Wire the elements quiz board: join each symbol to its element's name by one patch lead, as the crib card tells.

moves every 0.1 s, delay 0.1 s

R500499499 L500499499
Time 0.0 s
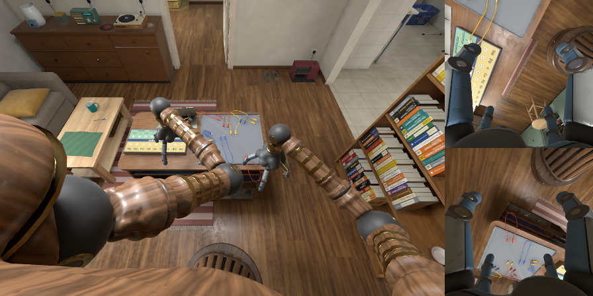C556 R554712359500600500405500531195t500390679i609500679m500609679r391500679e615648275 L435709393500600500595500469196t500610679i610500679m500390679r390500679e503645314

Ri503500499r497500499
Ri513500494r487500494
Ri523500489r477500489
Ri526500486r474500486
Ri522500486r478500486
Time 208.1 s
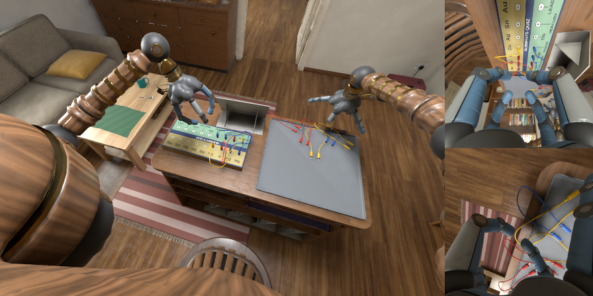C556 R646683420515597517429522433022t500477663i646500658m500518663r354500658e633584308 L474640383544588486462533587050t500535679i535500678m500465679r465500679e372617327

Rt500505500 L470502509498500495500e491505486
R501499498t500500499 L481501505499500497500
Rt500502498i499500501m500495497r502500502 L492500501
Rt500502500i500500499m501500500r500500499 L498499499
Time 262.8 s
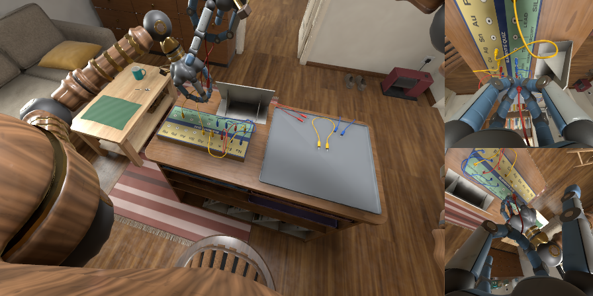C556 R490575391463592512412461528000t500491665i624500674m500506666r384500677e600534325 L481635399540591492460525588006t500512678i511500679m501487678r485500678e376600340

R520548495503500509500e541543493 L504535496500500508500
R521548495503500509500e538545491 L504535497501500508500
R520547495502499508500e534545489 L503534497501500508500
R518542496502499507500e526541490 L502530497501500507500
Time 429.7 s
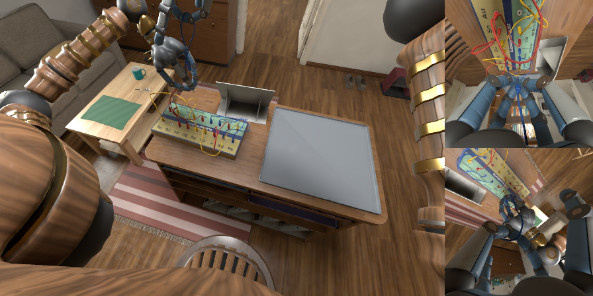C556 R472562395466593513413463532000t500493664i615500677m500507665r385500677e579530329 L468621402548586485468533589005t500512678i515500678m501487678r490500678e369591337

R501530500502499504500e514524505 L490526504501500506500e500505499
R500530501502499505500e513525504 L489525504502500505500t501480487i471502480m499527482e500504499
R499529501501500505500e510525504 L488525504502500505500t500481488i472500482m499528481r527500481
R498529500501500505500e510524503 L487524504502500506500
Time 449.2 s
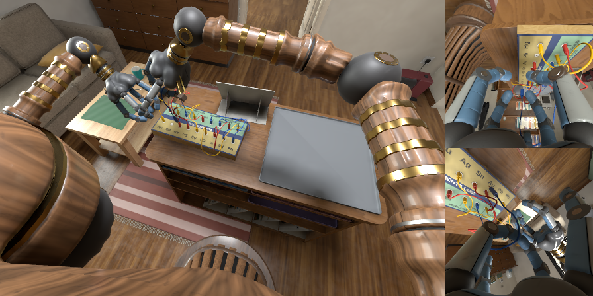C556 R442613387447582519423443528000t500493664i615500677m500507665r385500677e575564335 L425641387558578478472544585050t500535679i535500679m500466679r465500679e352604304

R491499504 L501499499
R495499502e492500501
Re495499500
R501498499
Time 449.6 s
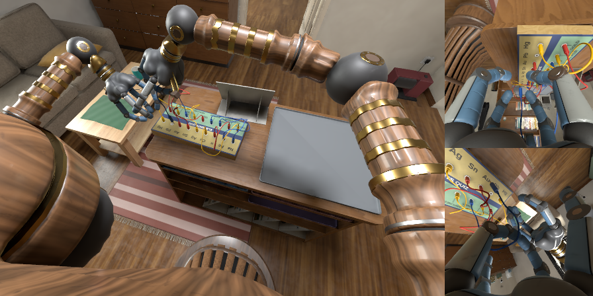C556 R438613390446582520423443528000t500493664i615500677m500507665r385500677e572564335 L425641387558578478472544585050t500535679i535500679m500466679r465500679e352604304

hold
hold
hold
hold
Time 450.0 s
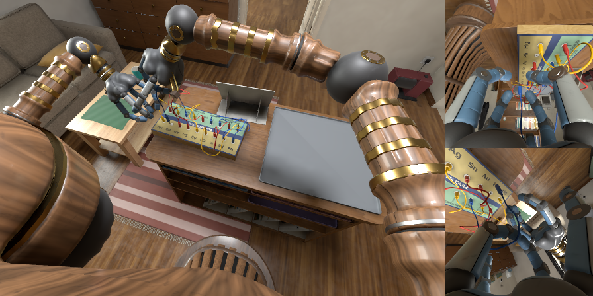C556 R438612390446582520423443528000t500493664i615500677m500507665r385500677e572564336 L425641387558578478472544585050t500535679i535500679m500466679r465500679e352604304

hold
hold
hold
hold
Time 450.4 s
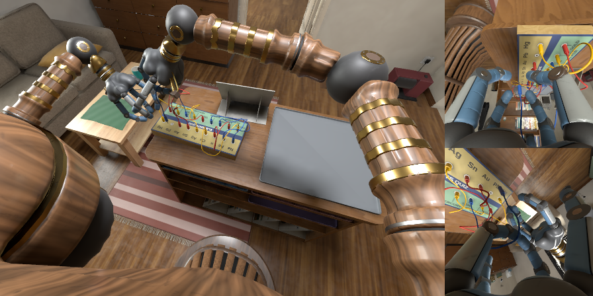C556 R438612390446582520423443528000t500493664i615500677m500507665r385500677e572564335 L425641387558578478472544585050t500535679i535500679m500466679r465500679e352604304

hold
hold
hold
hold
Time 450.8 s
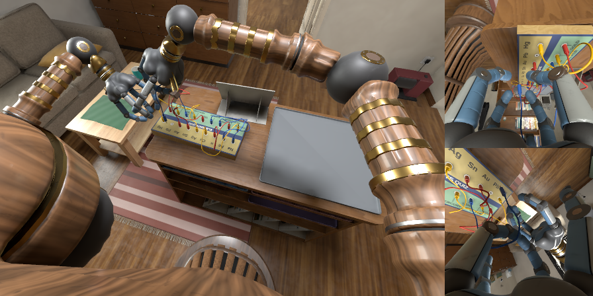C556 R438613390446582520423443528000t500493664i615500677m500507665r385500677e572564335 L425641387558578478472544585050t500535679i535500679m500466679r465500679e352604304

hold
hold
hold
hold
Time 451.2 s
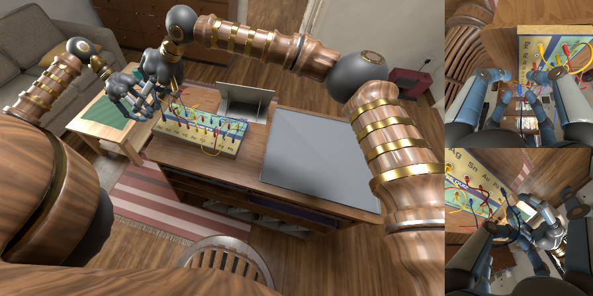C556 R438613390446582520423443528000t500493664i615500677m500507665r385500677e572564335 L425641387558578478472544585050t500535679i535500679m500466679r465500679e352604304

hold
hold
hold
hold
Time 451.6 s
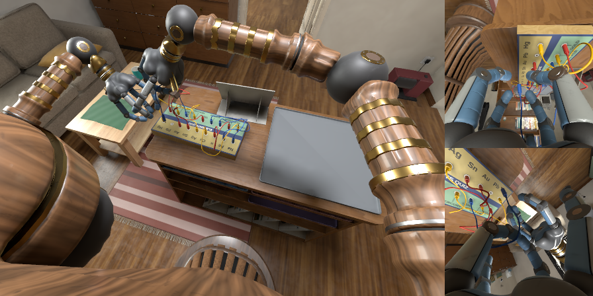C556 R438613390446582520423443528000t500493664i615500677m500507665r385500677e572564335 L425641387558578478472544585050t500535679i535500679m500466679r465500679e352604304

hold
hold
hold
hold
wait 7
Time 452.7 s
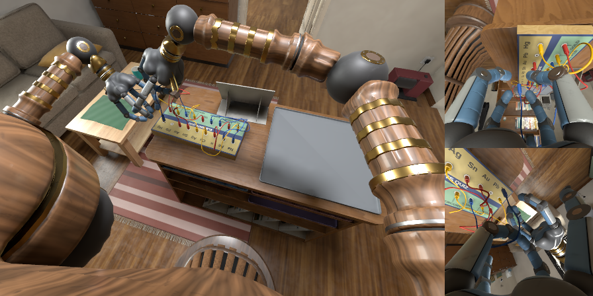C556 R438613390446582520423443528000t500493664i615500677m500507665r385500677e572564335 L425641387558578478472544585050t500535679i535500679m500466679r465500679e352604304

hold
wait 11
L509500496498500500500t500496500i496500500m500504500r505500500
L517501494496500499500t500495500i494500500m500505500r506500500
L523501493495500499500m500506500r506500500
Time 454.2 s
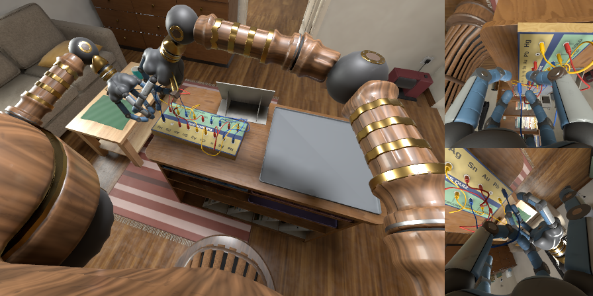C556 R438612390446582520423443528000t500493664i615500677m500507665r385500677e572564336 L428641386559577476472547584044t500532679i532500679m500468679r468500679e353605306

L524501492494500499500t500495500i494500499m500506499r506500499e507502512
L519500493495500499500t500495501i494500500m500506500r506500500e505501510
L513499495497500499500t500495500i495500500m500505500r506500500e504502507
Lt500495500i495500500m500505500r505500500
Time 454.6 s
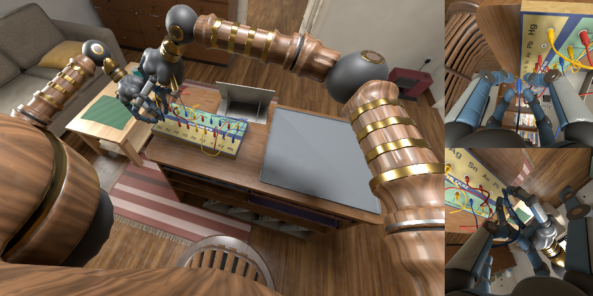C556 R438612390446582520423443528000t500493664i615500677m500507665r385500677e572563335 L437641383560575470473553580032t500526679i525500679m500475679r475500679e355606309

L502499498t500494500i494500500m500506500r506500500
Lt500495500i494500500m500505500r506500500
Lt500494500i494500500m500505500r506500500
Lt500494500i494500500m500506500r506500500
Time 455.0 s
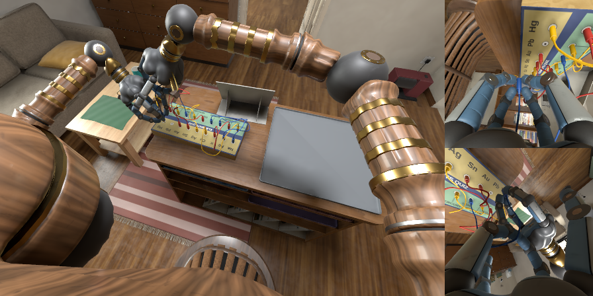C556 R438612390446582520423443528000t500493664i615500677m500507665r385500677e572563335 L437641383560574470473553580019t500519679i519500679m500480679r481500680e355606309

Lt500495500i494500500m500506500r506500500
Lt500494499i494500499m500506499r507500499
Lt500494499i493500499m500502499r502500499
Lt500495497i492500495m500508495r509500495
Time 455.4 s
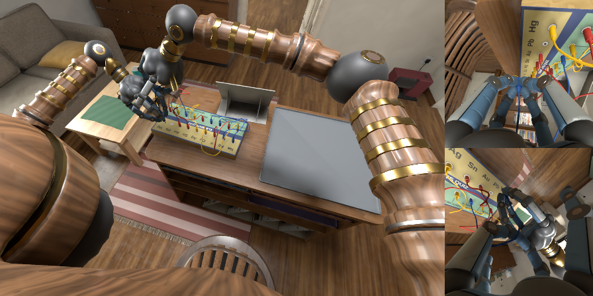C556 R438612390446582520423443528000t500493664i615500677m500507665r385500677e572563335 L437641383560574470473553580010t500514679i515500680m500484680r485500680e355606309

Lt500489493i482500488m500519488r519500488
Lt500483488i473501480m500529481r529500480
Lt500481488i471501480m499529481r530499480
Lt500482488i472501481
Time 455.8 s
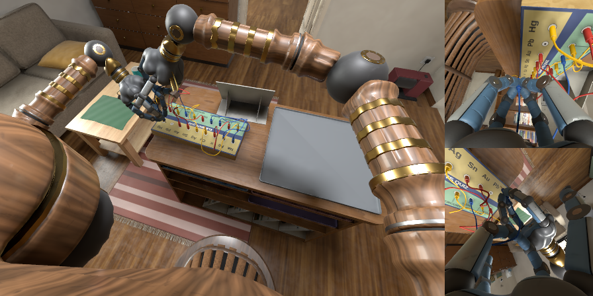C556 R438612390446582520423443528000t500493664i615500677m500507665r385500677e572563335 L437641383560574470473553580006t500512678i513500678m501487678r487501678e355606309

Lm499527482r528499481
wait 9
Lm498527482r528498481
hold
hold
R503501499500500501500 L501501499501500502500
R505504499 L501504500503500504500
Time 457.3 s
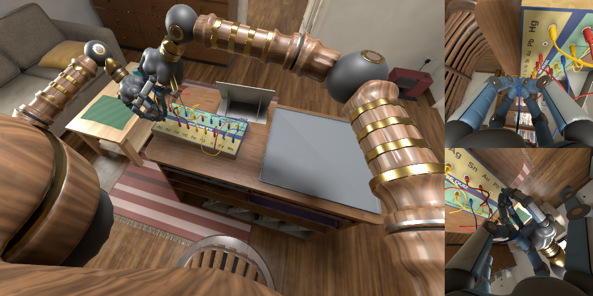C556 R438613390446582520423443528000t500493664i615500677m500507665r385500677e573564335 L437642383559575471473553580006t500512678i513500678m501487678r487501678e355606309

R509508500500501502500 L501507502505501507500
R513511501500501503500 L501509505506501509500
R517514504500501503500e514512498 L503511507507500511500
R519516505500502503500 L504512508508500512500
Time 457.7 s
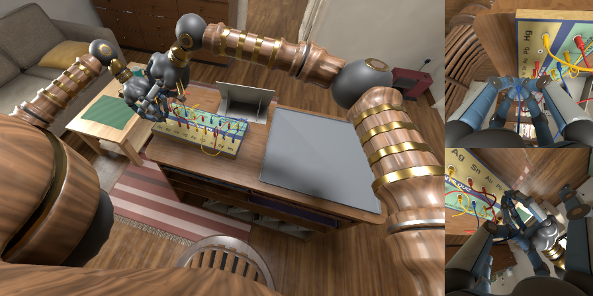C556 R443618391444580520426440529000t500493664i615500677m500507665r385500677e579568335 L437647386548585477467542585006t500512678i513500678m501487678r487501678e355603311

R518516505500502503500 L504512510508501512500
R518517506500501503500 L504511511508501512500e503489514
R519517507500501503500 L504511511508500511500e503487514
R519518506500502503500 L505510511507500510500e505491514
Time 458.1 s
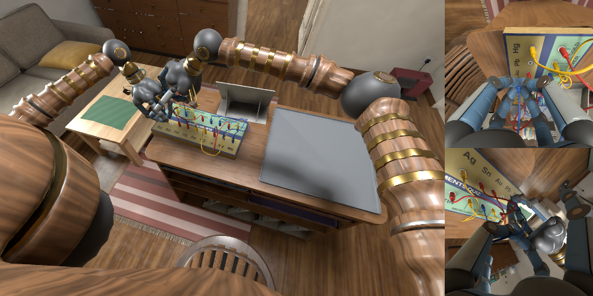C556 R451626394441577521429437531000t500493664i615500677m500507665r385500677e587576332 L438653391532594487462526589006t500512678i513500678m501487678r487501678e355598316

R518519506500502503500 L504510511506500508500m499528481r529499480
R517520505500501502500 L503511510504500506500
R514520502500501502500e509516495 L503511507502500503500
R511519500500502502500e508514495 L502510504
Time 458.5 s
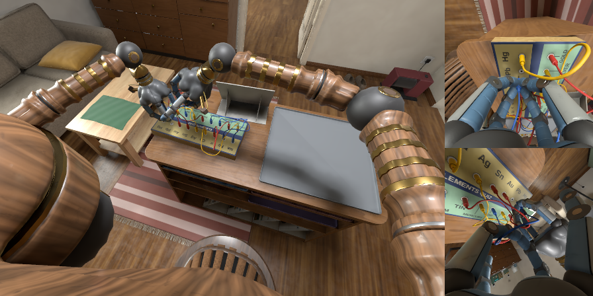C556 R458635397438575523432434533000t500493664i615500677m500507665r385500677e593583330 L439658396523597492461517590006t500512678i513500678m501487678r487501678e358597320

R508513499500501502500e506511496 L501507502
R505507498 L501504501
R504504498t500503497i504500498m500495496r496500499 L501502499
Rt500501498i512500494m500498497r488500494
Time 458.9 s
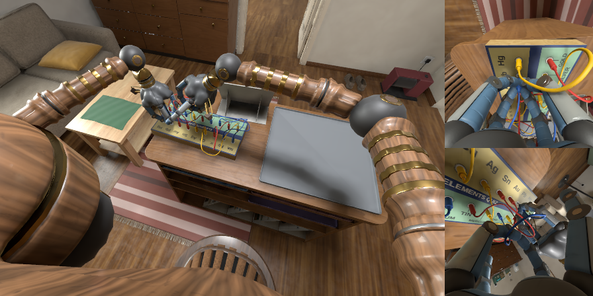C556 R460639397437574523434433534000t500493664i616500677m500507665r384500677e595586328 L439661397524597492460517590006t500512678i513500678m501487678r487501678e359599321

Rt500500498i518500490r482500490
Ri518500489r482500489
Rt500502497m500496496r489500493
Ri503500498r497500498
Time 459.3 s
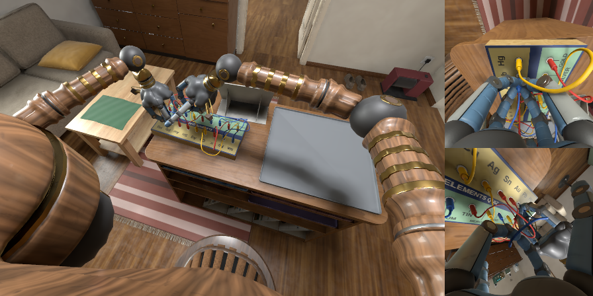C556 R460639397437574523434433534000t500492663i635500666m500508663r364500666e595586328 L439661397524597492460517590006t500512678i513500678m501487678r487501678e358599320

R500498499i498500501r502500501
Ri497500503r503500502
R500499499i497500502m500497498r503500502
Ri498500502
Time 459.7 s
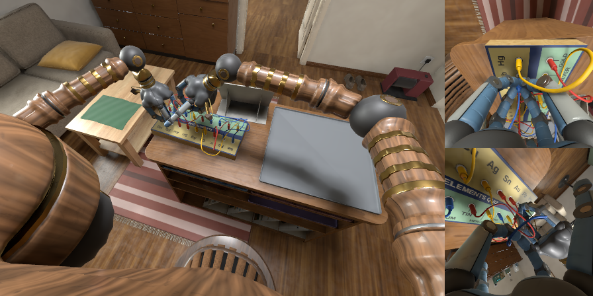C556 R460639397437574523434433534000t500492663i634500667m500508663r367500667e595586329 L439661397524597492460517590006t500512678i513500678m501487678r487501678e358599320

Ri498500501
Rm500498498r501500501
Rt500498501i501500499m500501500r499500500
Rt500486507i507500495m500516507r494500496
R502499498t500473513i512500491m500533513r489500491 L500500499500500501500
R503499498t500467512i512500491m500536513 L500501499
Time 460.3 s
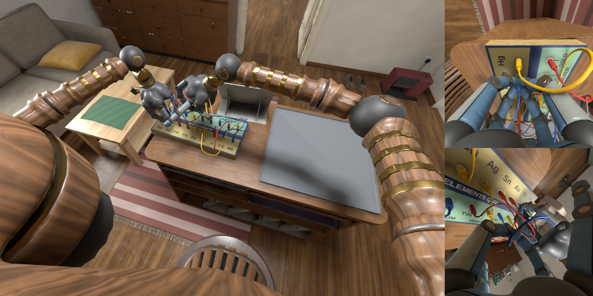C556 R460639397437574523434433534012t500484667i636500666m500515667r364500666e595586328 L439661397523597492460517590006t500512678i513500678m501487678r487501678e359599321

R504499498t500474508i508500493r492500493 L501501499
R504498497t500485504m500511503 L501502499
R504498497t500496501 L501504499
R503499497i505500496 L500504499
